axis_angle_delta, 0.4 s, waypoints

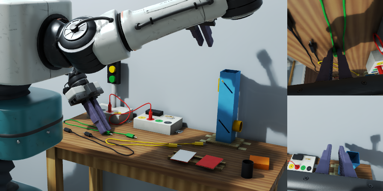R 588 -310 326, 77 -2 -64, -3 -100 0, 20. L 483 -10 18, -9 -63 -77, 99 -15 0, 13. Base. Camera -644 -724 493, 86 44 -26, 46 -89 2

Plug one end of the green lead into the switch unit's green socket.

right position: 0.0 0.0 0.0; rotation: -0.08 -0.79 -0.60 0.1
left position: -1.2 2.7 9.0; rotation: 0.53 -0.64 -0.56 25.8; gripper: 0.0
base: 0.0 0.0 0.0
